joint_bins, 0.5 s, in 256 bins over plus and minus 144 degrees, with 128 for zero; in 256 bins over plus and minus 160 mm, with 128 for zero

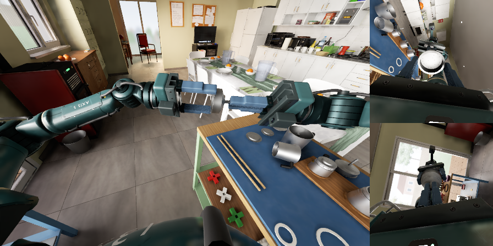R joints -49 124 45 120 38 41 -55, 385 -51 1171, -1 100 1, 43 1 -90, 6. L joints 70 54 -62 121 -35 29 11, 385 8 1171, 1 -100 0, -40 -1 92, 66. Torso joints 373. Base. Head 11 39. Camera 114 16 1313, 77 15 -62, 19 -98 0

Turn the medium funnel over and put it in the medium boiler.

128 128 128 128 128 128 128 1 128 128 128 128 128 128 128 126 128 128 128 128 128 128
